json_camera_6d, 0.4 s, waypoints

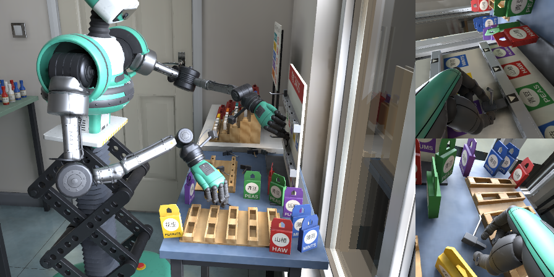R 33 192 1170, 14 89 44, 66 25 -71, 12, tips 15 28 124, 15 66 126, 6 43 74, -10 40 66, -21 39 60. L 267 -12 1310, 83 55 12, 9 -33 94, 7, tips 15 -32 124, 15 -61 125, 7 -46 63, -10 -42 56, -22 -42 51. Base. Camera 583, 0 -94 -33
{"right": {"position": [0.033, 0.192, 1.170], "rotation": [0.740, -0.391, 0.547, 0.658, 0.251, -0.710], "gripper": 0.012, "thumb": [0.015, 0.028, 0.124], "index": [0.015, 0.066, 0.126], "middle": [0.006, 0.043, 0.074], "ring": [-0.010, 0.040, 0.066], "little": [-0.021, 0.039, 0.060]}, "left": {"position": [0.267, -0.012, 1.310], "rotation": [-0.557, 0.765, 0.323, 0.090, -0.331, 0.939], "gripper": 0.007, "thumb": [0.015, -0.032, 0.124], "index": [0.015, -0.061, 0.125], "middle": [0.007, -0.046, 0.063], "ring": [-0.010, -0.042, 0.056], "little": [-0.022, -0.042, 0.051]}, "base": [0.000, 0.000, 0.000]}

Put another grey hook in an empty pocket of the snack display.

{"right": {"position": [0.033, 0.194, 1.171], "rotation": [0.741, -0.391, 0.546, 0.657, 0.251, -0.711], "gripper": 0.012, "thumb": [0.015, 0.027, 0.124], "index": [0.015, 0.067, 0.125], "middle": [0.006, 0.043, 0.074], "ring": [-0.010, 0.040, 0.066], "little": [-0.022, 0.039, 0.059]}, "left": {"position": [0.267, -0.002, 1.313], "rotation": [-0.556, 0.766, 0.323, 0.090, -0.331, 0.939], "gripper": 0.000, "thumb": [0.016, -0.044, 0.120], "index": [0.017, -0.049, 0.121], "middle": [0.007, -0.046, 0.063], "ring": [-0.010, -0.042, 0.056], "little": [-0.021, -0.042, 0.051]}, "base": [0.000, 0.000, 0.000]}
